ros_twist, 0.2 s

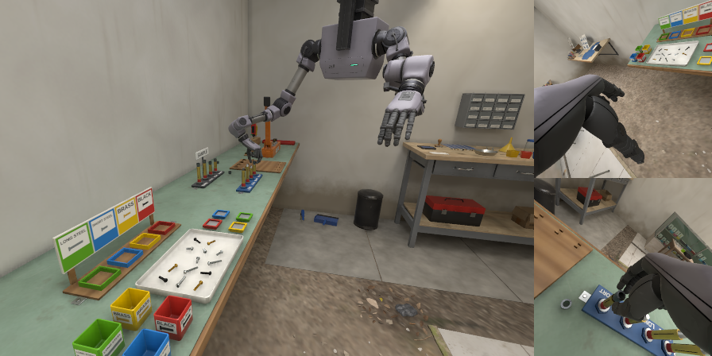R 334 -385 93, 0 0 -100, -53 85 0, 24, tips 15 27 124, 22 66 126, 5 67 126, -11 40 66, -27 38 59. L 592 425 353, 0 0 -100, -100 0 0, 96, tips 15 12 123, 26 -105 124, 5 -106 125, -16 -106 122, -40 -102 103. Base. Camera 1387 642 464, -72 -63 -31, -66 75 2

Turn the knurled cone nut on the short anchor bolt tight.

right_twist: {linear: {x: 0.000, y: 0.000, z: 0.000}, angular: {x: 0.00, y: -0.02, z: 0.01}}
right_gripper: {position: 0.017}
right_thumb: {thumb_x: 0.002, thumb_y: 0.018, thumb_z: 0.000}
right_index: {index_x: -0.002, index_y: -0.022, index_z: 0.000}
right_middle: {middle_x: 0.000, middle_y: -0.025, middle_z: 0.000}
right_ring: {ring_x: 0.000, ring_y: 0.000, ring_z: 0.000}
right_little: {little_x: 0.000, little_y: 0.000, little_z: 0.000}
left_twist: {linear: {x: 0.000, y: 0.000, z: 0.000}, angular: {x: 0.00, y: 0.00, z: 0.00}}
left_gripper: {position: 0.096}
left_thumb: {thumb_x: 0.000, thumb_y: 0.000, thumb_z: 0.000}
left_index: {index_x: 0.000, index_y: 0.000, index_z: 0.000}
left_middle: {middle_x: 0.000, middle_y: 0.000, middle_z: 0.000}
left_ring: {ring_x: 0.000, ring_y: 0.000, ring_z: 0.000}
left_little: {little_x: 0.000, little_y: 0.000, little_z: 0.000}
cmd_vel: {linear: {x: 0.000, y: 0.000}, angular: {z: 0.00}}
